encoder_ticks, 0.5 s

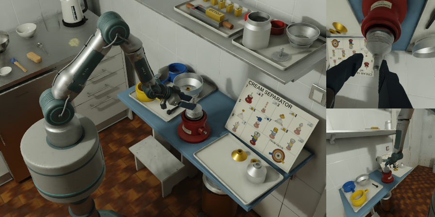R joints 2 40 125 1 -39 8, 660 -28 232, 81 -4 -59, 14 98 12, 45. Torso joints 368. Base. Camera -69 -1250 1449, 32 67 -67, 89 -46 -4
2075,2499,3472,2057,1606,2143,45,368,0,0,2048

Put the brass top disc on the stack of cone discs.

2160,2494,3411,2059,1671,2142,45,368,0,0,2048
